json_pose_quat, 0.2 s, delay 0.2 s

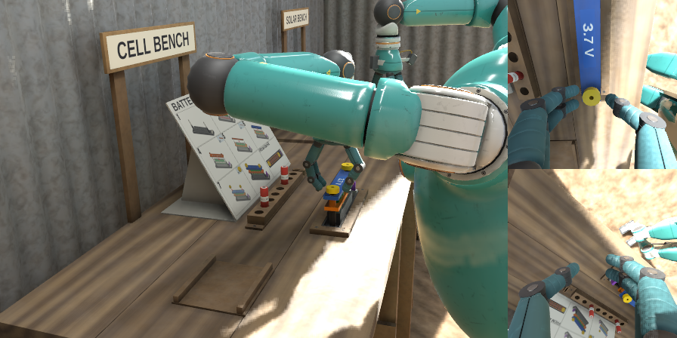R 378 -342 1043, 0 0 -100, -85 53 0, 38, tips 0 -28 145, 12 27 146, -12 27 146. L 338 9 952, 2 -1 -100, -98 -19 -1, 38, tips 0 28 145, 12 -27 147, -12 -27 146. Base. Camera -141 905 1322, 58 -76 -31, -80 -59 -4
{"right": {"position": [0.378, -0.342, 1.043], "rotation": [0.001, 0.484, -0.875, 0.002], "gripper": 0.038, "thumb": [0.000, -0.028, 0.145], "index": [0.012, 0.027, 0.146], "middle": [-0.012, 0.027, 0.146]}, "left": {"position": [0.338, 0.009, 0.952], "rotation": [0.001, -0.770, 0.638, -0.010], "gripper": 0.038, "thumb": [0.000, 0.028, 0.145], "index": [0.012, -0.027, 0.147], "middle": [-0.012, -0.027, 0.146]}, "base": [0.000, 0.000, 0.000]}

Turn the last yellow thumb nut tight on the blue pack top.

{"right": {"gripper": 0.037, "thumb": [0.000, -0.027, 0.145], "index": [0.012, 0.028, 0.146]}, "left": {"position": [0.339, 0.007, 0.952], "rotation": [0.003, -0.971, 0.240, -0.011], "thumb": [0.000, 0.027, 0.145]}}
